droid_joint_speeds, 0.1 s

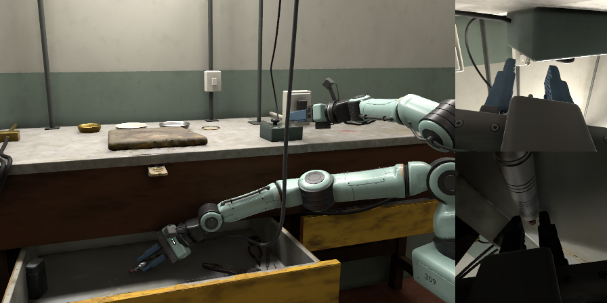R joints 36 76 57 29 -75 18 122, 643 -472 28, 80 -17 -57, -39 57 -72, 21. L joints -73 71 22 49 70 -31 71, 140 -580 400, 45 -87 -21, 89 43 16, 38. Torso joints 161. Camera 747 617 599, -29 -93 -23, -95 30 0

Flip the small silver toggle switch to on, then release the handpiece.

[0.00, 0.00, 0.01, 0.00, 0.01, 0.00, -0.02, 0.79, 0.23, -0.24, 0.05, 0.71, -0.74, -0.05, 1.08, 0.53, 0.000]
